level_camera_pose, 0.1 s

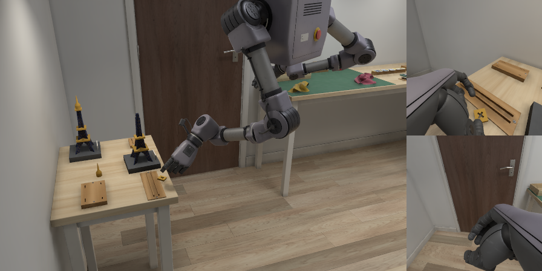R 273 508 1750, -63 77 -13, -20 0 98, 19, tips 15 30 124, 22 63 126, 5 64 126, -11 40 66, -27 38 59. L -145 653 1134, -60 78 16, 24 -2 97, 26, tips 16 -18 108, 23 -75 109, 5 -44 74, -11 -40 66, -27 -38 60. Base. Camera 700, 0 41 91, 100 1 0
R568627687437577487480500598019t500500500i500500500m500500500r500500500l500500500 L464663533440578516524498597026t500500500i500500500m500500500r500500500l500500500 B500500500

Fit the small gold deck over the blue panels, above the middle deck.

Rm500501500l500501500 L465666532438578512518499598027r500500499
